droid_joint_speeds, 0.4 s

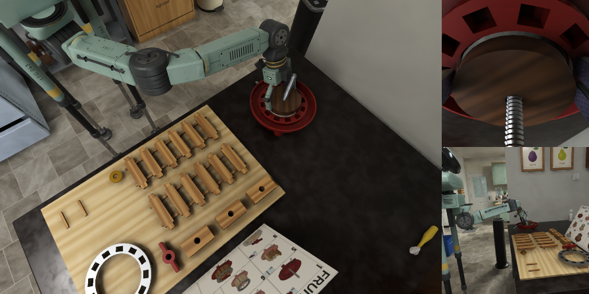R joints -13 101 -98 67 -97 81 -105, 758 465 826, 36 4 -93, -10 100 0, 116. Torso joints 588. Base. Camera 999 -46 1551, -30 28 -91, 67 74 0

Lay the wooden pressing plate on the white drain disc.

[0.01, 0.00, 0.01, 0.02, 0.00, 0.00, 0.01, 0.00, 0.000, 0.000, 0.000, 0.000]
